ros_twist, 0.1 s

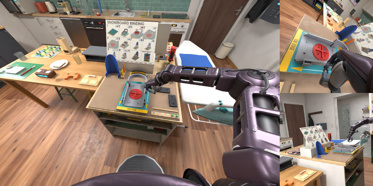R 517 -57 115, -7 -8 -99, 61 79 -11, 6, tips 14 25 90, 15 50 92, 6 38 54, -8 36 49, -18 35 44. Base. Head 2 51. Camera 128 0 578, 63 2 -77, 3 -100 0

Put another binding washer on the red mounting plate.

twist: {linear: {x: 0.122, y: 0.151, z: -0.002}, angular: {x: 0.01, y: -0.09, z: -0.42}}
gripper: {position: 0.000}
thumb: {thumb_x: 0.000, thumb_y: 0.000, thumb_z: 0.000}
index: {index_x: 0.000, index_y: 0.000, index_z: 0.000}
middle: {middle_x: 0.000, middle_y: 0.000, middle_z: 0.000}
ring: {ring_x: 0.000, ring_y: 0.000, ring_z: 0.000}
little: {little_x: 0.000, little_y: 0.000, little_z: 0.000}
cmd_vel: {linear: {x: 0.000, y: 0.000}, angular: {z: 0.00}}
head: {pan: 0.00, tilt: 0.00}
